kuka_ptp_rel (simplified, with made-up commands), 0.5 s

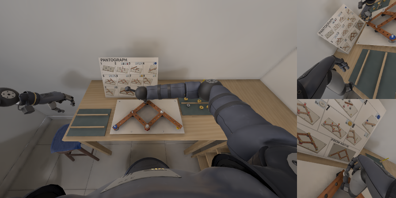R joints 70 19 -97 92 35 -90 111, 556 -68 57, 0 0 -100, 86 -51 0, 8, tips 18 31 106, 18 62 108, 6 45 62, -10 42 56, -22 42 51. L joints 97 81 -114 95 115 -42 -43, 502 412 152, 0 0 -100, -74 68 0, 41, tips 15 -19 124, 24 -75 125, 6 -75 125, -10 -40 65, -21 -39 59. Torso joints 737. Base. Head -9 53. Camera 123 -11 641, 60 -9 -80, -15 -99 0

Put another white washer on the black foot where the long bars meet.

R: PTP_REL {A1 -0.92, A2 -0.21, A3 -0.35, A4 -0.94, A5 -0.86, A6 0.87, A7 0.17}
R: GRIP(0.0)
R: SET_thumb({thumb_x 0.1, thumb_y -0.7, thumb_z 1.2})
R: SET_index({index_x -0.1, index_y 0.8, index_z 1.3})
L: GRIP(41.4)
